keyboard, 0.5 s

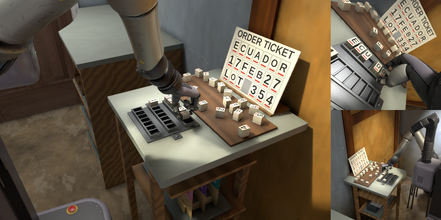R 46 429 625, 0 100 0, 90 0 44, 14, tips 13 20 105, 13 57 106, 6 37 56, -8 35 50. Base. Camera 1261, -1 55 83, 100 2 0

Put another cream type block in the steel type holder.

> d3 r34 w8 q9 z4 index 0 2 0 middle 0 0 5 ring 0 -1 4
